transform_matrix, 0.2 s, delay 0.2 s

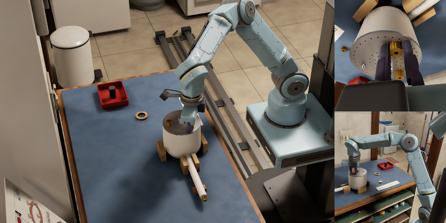R 520 245 1033, 0 0 -100, 45 90 0, 16. Camera 911 1550 2172, -18 -76 -62, -97 26 -3
matrix: -0.895 0.446 0.004 0.520 0.446 0.895 0.000 0.245 -0.004 0.002 -1.000 1.033; gripper: 0.016

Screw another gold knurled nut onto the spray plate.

matrix: -0.271 0.963 0.001 0.517 0.963 0.271 -0.004 0.250 -0.004 0.000 -1.000 1.033; gripper: 0.000
